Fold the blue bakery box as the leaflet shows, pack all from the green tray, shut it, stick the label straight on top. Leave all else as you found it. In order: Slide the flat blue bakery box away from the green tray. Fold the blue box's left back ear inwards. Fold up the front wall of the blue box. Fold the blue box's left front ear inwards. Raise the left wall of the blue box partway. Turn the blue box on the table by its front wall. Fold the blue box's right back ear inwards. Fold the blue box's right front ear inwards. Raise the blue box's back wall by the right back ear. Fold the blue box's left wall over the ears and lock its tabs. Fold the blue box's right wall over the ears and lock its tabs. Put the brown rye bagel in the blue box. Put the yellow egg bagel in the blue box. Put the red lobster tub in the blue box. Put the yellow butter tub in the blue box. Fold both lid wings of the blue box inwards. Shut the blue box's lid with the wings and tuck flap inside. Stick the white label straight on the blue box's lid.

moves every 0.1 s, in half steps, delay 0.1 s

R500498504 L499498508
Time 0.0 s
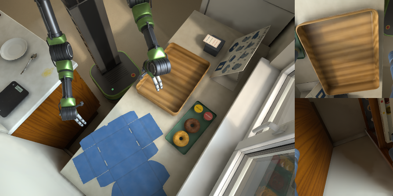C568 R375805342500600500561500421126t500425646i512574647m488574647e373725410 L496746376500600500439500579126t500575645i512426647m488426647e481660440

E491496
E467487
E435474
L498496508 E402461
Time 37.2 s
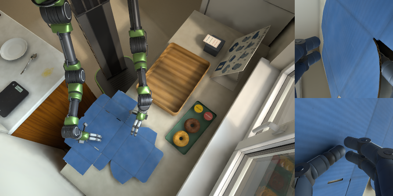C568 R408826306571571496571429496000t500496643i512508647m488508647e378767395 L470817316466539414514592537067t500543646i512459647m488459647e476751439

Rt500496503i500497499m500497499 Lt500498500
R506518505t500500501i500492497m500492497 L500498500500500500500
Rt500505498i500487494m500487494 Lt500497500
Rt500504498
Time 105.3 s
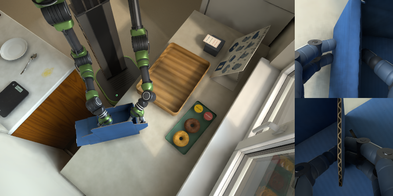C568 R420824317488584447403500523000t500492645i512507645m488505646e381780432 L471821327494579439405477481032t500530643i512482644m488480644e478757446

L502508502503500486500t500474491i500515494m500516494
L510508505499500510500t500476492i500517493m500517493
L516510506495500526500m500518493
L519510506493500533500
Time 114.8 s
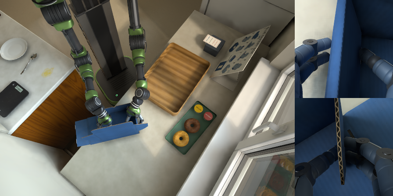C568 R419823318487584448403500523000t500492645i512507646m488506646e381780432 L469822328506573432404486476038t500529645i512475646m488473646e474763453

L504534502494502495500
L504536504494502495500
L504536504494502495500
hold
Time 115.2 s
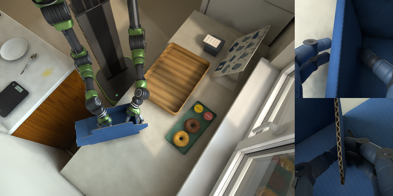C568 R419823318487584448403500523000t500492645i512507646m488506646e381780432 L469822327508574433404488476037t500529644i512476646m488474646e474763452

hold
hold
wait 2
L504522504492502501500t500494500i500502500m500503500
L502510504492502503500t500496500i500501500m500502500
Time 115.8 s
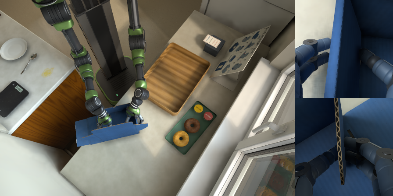C568 R419823318487584448403500523000t500492645i512507646m488506646e381780432 L469822327509574433404489476036t500528644i512476646m488474646e473763452

L502498502491502505500m500501500
L500488502491502507500t500497500i500501500
L502488502491502509500i500501500
L502488502491502509500t500498500i500501500
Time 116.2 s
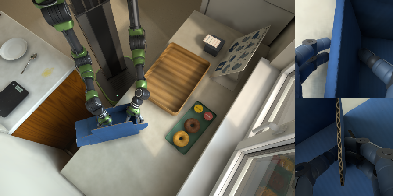C568 R419824317487585448403500523000t500492645i512507646m488506646e381780432 L469822327506573432404486476039t500529645i512474646m488472647e473764453

L502492502491502509500
L500496504493502507500t500497499m500504499
L500508504
L502518504498502500500
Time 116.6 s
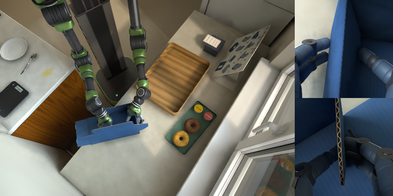C568 R419824317487585448403500523000t500492645i512507646m488506646e381780432 L469821327503571430405481477039t500529645i512474646m488471647e474765454

L502526504500502498500t500498500
L500534504500500496500
L500540504501500494500t500498500m500503500
Rm500480489 L498544504
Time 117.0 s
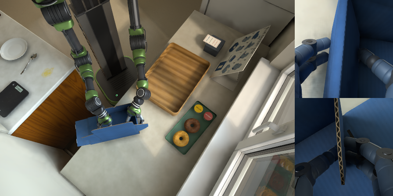C568 R419823318487585448403500523000t500492645i512507646m488506646e381780432 L469821327504572431404483476038t500528645i512474646m488472646e474763453

hold
hold
L499536506492504499500
hold
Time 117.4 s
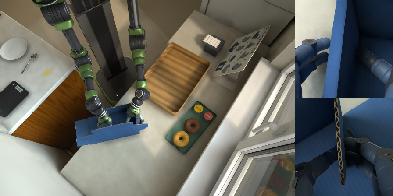C568 R419823318487585448403500523000t500492645i512506646m488506646e381780432 L469823327507574433404486475037t500527645i512474646m488472647e474762451

hold
L499532506
hold
hold
L501530506492504501500t500494499i500505499m500507499
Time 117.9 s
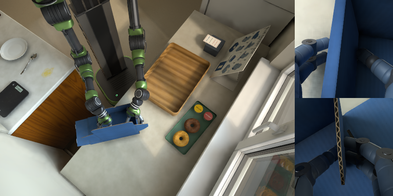C568 R419823318487585448403500523000t500492645i512506646m488506646e381780432 L469823327508574433404487475037t500527645i512474646m488472647e474762451

L503530506492506499500t500487496i500511497m500513497
L505528507492506497500t500481493i500516495m500517495
L505528507492506495500
L507526507493506493500t500487495i500517495m500518495
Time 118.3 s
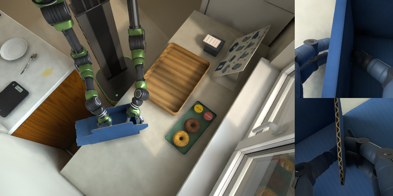C568 R419823318488585448403500523000t500492645i512507646m488506646e381780432 L469823327510574434404491475022t500516641i512477646m488475646e473762451

L507524507492508495500t500491497m500518495
L507522507492508495500t500492498i500516496
L507520507492508495500t500492498i500516496m500517495
L508518505492508495500t500491497i500516495m500517495
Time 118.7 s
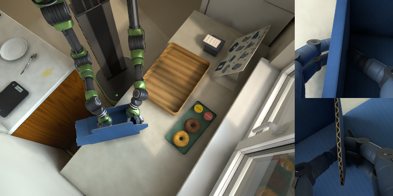C568 R419823318488585448403500523000t500492645i512507646m488506646e381780432 L470824327515575435403497474013t500511640i512481646m488479646e473762451

L508516505t500491497i500516495m500517495
L505514507490510499500t500491496i500516494m500517494
Lt500490496
hold
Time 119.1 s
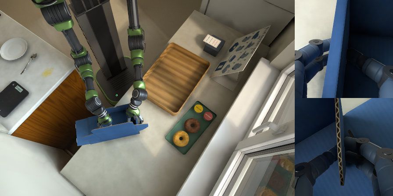C568 R419824318488585448403500523000t500492645i512507646m488506646e381780432 L471824327517574435403500475011t500510641i512482646m488482646e472762451

L504516504492508503500m500516494
hold
R500502498
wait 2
L506508505495508506500t500482490i500523490m500523490
L508502505501508508500t500480489i500524489m500525489
L510496505505508511500i500525489m500526489
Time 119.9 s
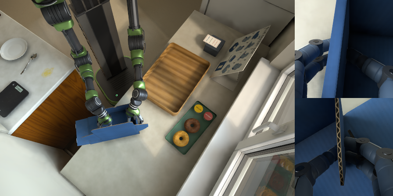C568 R419824318488585448403500523000t500492645i512507646m488506646e381780432 L471824327517575436403500475010t500510641i512482646m488482646e472762451

L510490505509508513500t500480489i500525489
L511488507506508519500
L511488507501508526500
L511490507497506530500t500479488i500523490
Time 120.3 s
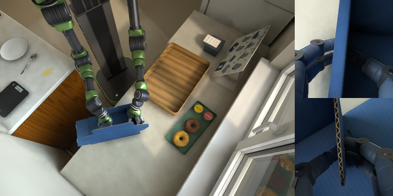C568 R420824318488585448403500523000t500492645i512506645m488506646e381780432 L472823327512579440403497476008t500510641i512484646m488484647e474761449

L512492505495504532500
Rt500519490i500488495 L514494505495502532500t500477486i500520491m500523489
L514494503495502532500
L512494503498502524500t500475485i500517492m500522489
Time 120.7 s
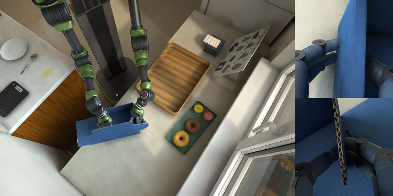C568 R419823318488585448403500523000t500492645i512506645m488506646e381780432 L473823328498579438404481479008t500512642i512488645m488485646e478760449

hold
Lt500474484i500515494
hold
hold
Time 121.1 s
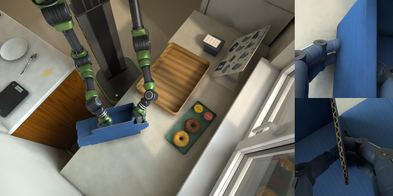C568 R419823318488585448403500523000t500492645i512506646m488506646e381780432 L474822328490578438406472480009t500513643i512489644m488485646e480759448

L504498502499498510500
L506498503496498518500
Ri500489495m500478488 L508498501496498524500
L510494501495498526500
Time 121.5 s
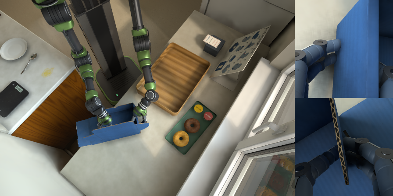C568 R419823318488585448403500523000t500492645i512505646m488507646e381780432 L474823328487576437408467480009t500513643i512489644m488485646e480758447

L508492501496498520500t500474484i500514495m500522491
hold
hold
hold
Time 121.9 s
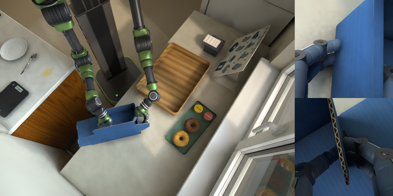C568 R419824317488585448403500523000t500492645i512505645m488507646e381780432 L475823328482574435410460480010t500513643i512489644m488484646e482757446

hold
L500492504499500494500t500475485i500511496m500521491
L500490504498498482500t500480489i500506498m500516494
L498490504497498472500t500485492i500502500m500512496
L498490504495498467500t500488494i500500501m500510497
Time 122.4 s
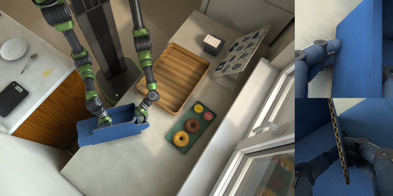C568 R419823317488585448403500523000t500492645i512505645m488507646e381780432 L475822327486575435409465480009t500513643i512489644m488484646e481758447

L498490502496496463500t500490495i500499501m500508498
L498492502496496463500t500491496i500499501m500506499
L498492502496496461500t500492497m500505499
L498494502496498463500t500493497i500499500m500504499
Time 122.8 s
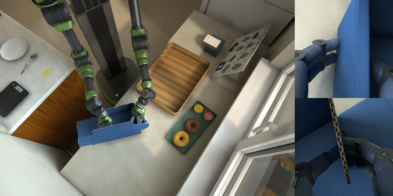C568 R419823318488585448403500523000t500492645i512505646m488507646e381780432 L474822328502575434404484479010t500513643i512486646m488484646e477762451

L500504502497498474500t500494497i500505497m500502499
L500516500496496483500i500504498
L502524502t500492497i500505498m500501500
L502526502t500492497i500502500m500504499
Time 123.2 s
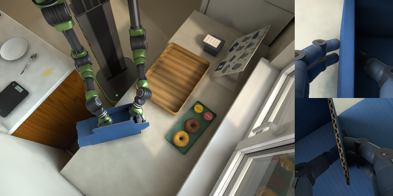C568 R419824317488585448403500523000t500492645i512505646m488507646e381780432 L475822328513573433402498479010t500514643i512487645m488487645e475763453

L502526502
Ri500491495 Lt500495499i500503499
hold
hold
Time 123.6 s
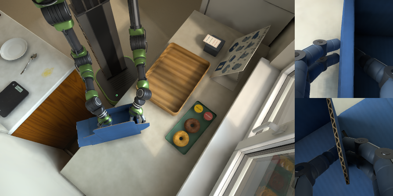C568 R419824318488585448403500523000t500492645i512505646m488507646e381780432 L475822328513573433402498480009t500514643i512488645m488488645e475762452

Lt500491497i500505498m500505498
Lt500481492i500513495m500512495
Lt500472484i500520490m500520490
Lt500472484i500520490
L500520504t500472484i500520490
L500518504
L500514504m500519490
L499510506494494495500
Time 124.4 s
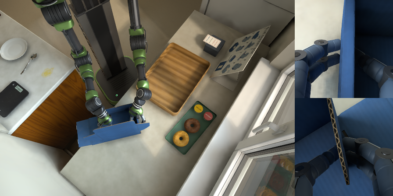C568 R419824318488585448403500523000t500492645i512505645m488507646e381780432 L475822327513574434402499479007t500514643i512490644m488490645e475762452

L499506506
L499504506
hold
Ri500491496m500477486
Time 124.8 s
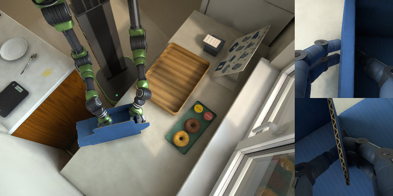C568 R419824317488585448403500523000t500492645i512505645m488507646e381780432 L475822328513574434402499479007t500514643i512490644m488490645e474763452

hold
hold
L500504504
hold
hold
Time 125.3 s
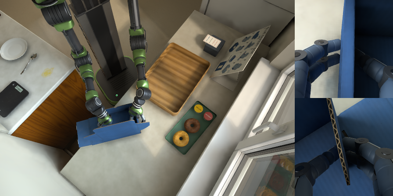C568 R419824317488585448403500523000t500492645i512505645m488507646e381780432 L475822328514573434402499478007t500514643i512490644m488490645e474764453

L500500504501496506500
L500498504507494515500
L500498504506496521500
L502498504506498523500
L504500504504500522500
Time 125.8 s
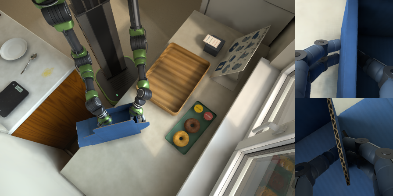C568 R419824317488585448403500523000t500492645i512505645m488507646e381780432 L474822328510576436403493477007t500513643i512490644m488489645e475763452

L504500504504500522500
Li500518492m500521490
hold
L502498502
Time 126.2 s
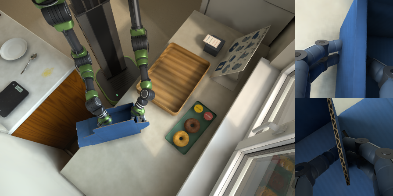C568 R419824318488585448403500523000t500492645i512505645m488507646e381780432 L475822328501578438404483476006t500514643i512491643m488489645e477761451

hold
hold
L498496504497498492500t500477488i500512495m500516492
L495494506492498479500t500482492i500508498m500512495
L491492507489496469500t500487495i500504500m500508497
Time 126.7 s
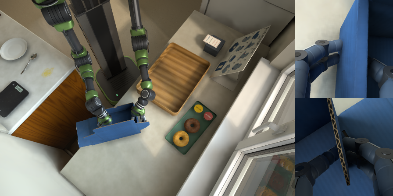C568 R419824318488585448403500523000t500492645i512505645m488507646e381780432 L475822328503578437404484476006t500514643i512491644m488489645e476762452

L491492507489496467500t500490496i500503500m500506498
L493500505492498475500t500491497i500503499m500505498
L498510504t500493498i500503499m500504498
L500520502t500494498i500502499m500503499
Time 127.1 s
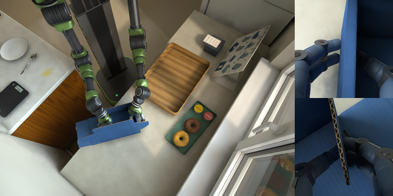C568 R419824318488585448403500523000t500492645i512505645m488507646e381780432 L474822329515573434403498475008t500514644i512489645m488489645e473765455

L500526502496498498500m500502499
L500534502t500494498i500501499m500501500
L500542502t500495499
L500542502m500501500
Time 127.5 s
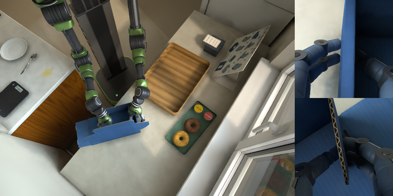C568 R419824318487585448403500523000t500492645i512505645m488507646e381780432 L474822329515573434403499476009t500515644i512489645m488489645e474764454

L500542502t500496499
Lm500501500
Li500501500
hold
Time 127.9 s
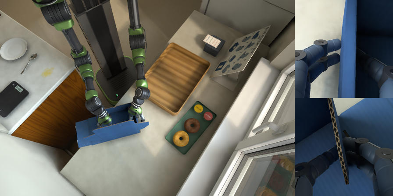C568 R419824318487584448403500523000t500492645i512505645m488507646e382780432 L474823329515575435403498476009t500515645i512489645m488488645e474763453

hold
L498526504
L498514504
L495502506
L495492506494496495500
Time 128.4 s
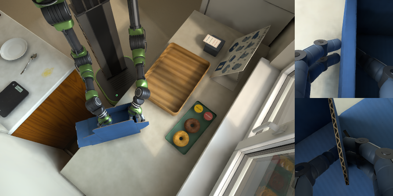C568 R419824318487585448403500523000t500492645i512506645m488507646e381780432 L474823329515575435403499476010t500515645i512488645m488488645e474764453

L495492508502496498500
L495498508512496499500t500494498i500502499
L495502508520498502500
L497506508526498505500t500497499i500501500
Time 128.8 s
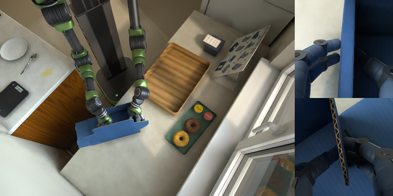C568 R419824317487585448403500523000t500492645i512506645m488507646e381780432 L473822330516577438403500475009t500515645i512488645m488488646e473765454

L499510508529498507500
L501512508529500507500
L501508506521500506500t500497499i500503499
Lt500496499
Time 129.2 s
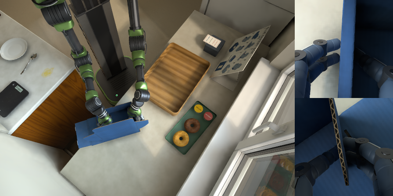C568 R419824318487585448403500523000t500492645i512506645m488507646e381780432 L473824331513586451403500474010t500515645i512488646m488488646e474760448

Lt500495498m500502499
Li500503499
hold
Lt500495499
Lt500488495i500509497m500508497
Lt500478489i500517493m500516493
L502502502500500504500t500471483i500523489m500521489
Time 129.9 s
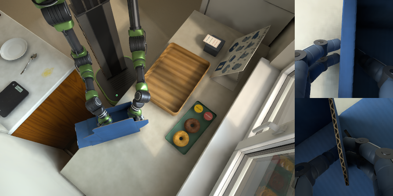C568 R419824318487585448403500523000t500492645i512506645m488507646e381780432 L472824331512588454403500474008t500514644i512489645m488489645e474758446

L504502502497500512500
L506500503496500518500m500520490
L506500505494500521500
L506498505494500523500i500520490
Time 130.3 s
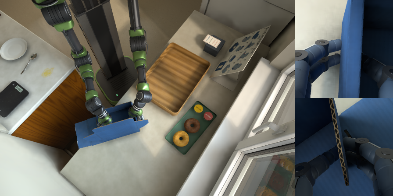C568 R419824318487585448403500523000t500492645i512506645m488507646e381780432 L473824331507588453404494474005t500513643i512491644m488491644e475758446

L506498505494500523500
Rt500519491i500492497m500476486 L504498502494500519500
hold
L504496500497500508500
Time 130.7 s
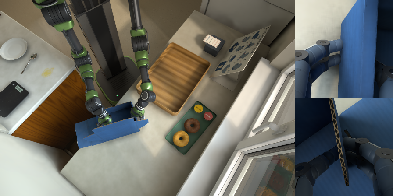C568 R419824318487585448403500523000t500492645i512506646m488507646e381780432 L473825331497587451405482475004t500513643i512492644m488491644e478758446

L502496502
Li500517492
hold
hold
L498496502493498487500
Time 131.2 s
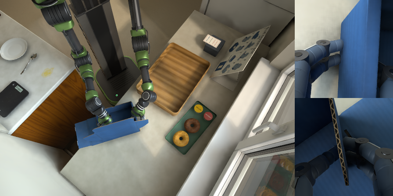C568 R419824318487585448403500523000t500492645i512506646m488507646e381780432 L473825331495587450405480475004t500513644i512492644m488491644e479758446

L496494504489494475500
L494494503486492464500
L494494503484492462500
L496498502487494471500i500518490
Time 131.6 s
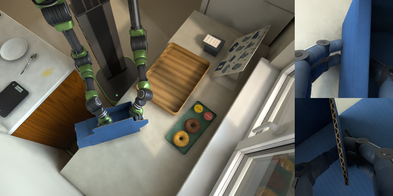C568 R419824318487585448403500523000t500492645i512506646m488507646e381780432 L473824331508584446404492473003t500512643i512492644m488491644e476761450

L498504502t500476487i500517491m500516493
L500510502495498493500t500481491i500514493m500512495
L500512502t500478489i500516492m500514494
L500512502t500475486i500519490m500517493
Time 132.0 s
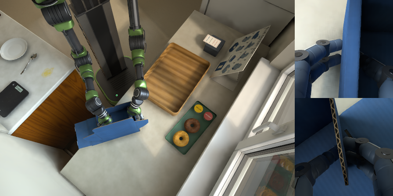C568 R419824318487585448403500523000t500492645i512506646m488507646e381780432 L473824331516581444404499472003t500512643i512491645m488492644e473763453

Lt500474485i500520489m500518492
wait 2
Lt500478489i500516492m500513494
L500512502494498495500t500484493i500512494m500509497
L500516502t500487495i500509496m500507498
L500522502t500489496i500508496m500505499
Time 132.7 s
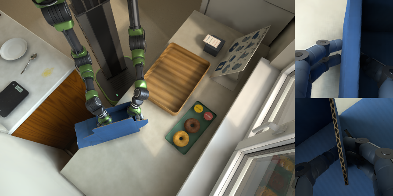C568 R419824318487585448403500523000t500492645i512506646m488507646e381780432 L473825331516581444404499472003t500512643i512491645m488492644e473763452

L500528502492498495500t500490497i500507497m500504499
L500532502t500491497i500505498
Lt500492497i500504498m500504499
L500532504m500503499
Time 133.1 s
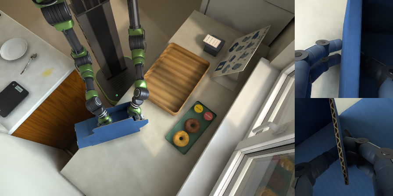C568 R419824318487585448403500523000t500492645i512506646m488507646e381780432 L473825331516581443404499472004t500512644i512491645m488491645e473763452

Lt500493498i500504499
Li500503499
Lt500494498m500503499
hold
